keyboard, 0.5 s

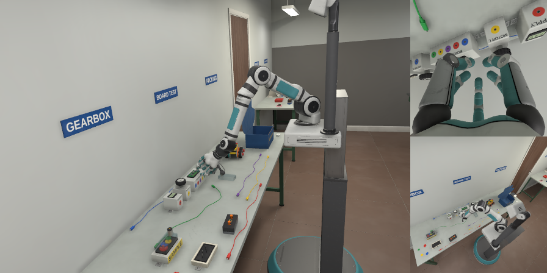R -72 676 1619, -62 70 35, -74 -67 2, 36, tips 0 -26 146, 25 -8 146, 16 21 147, -15 21 147, -25 -8 146. Base. Camera 843, -2 28 96, 100 8 0

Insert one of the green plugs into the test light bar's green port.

> d68 f22 w38 i3 e15 l8
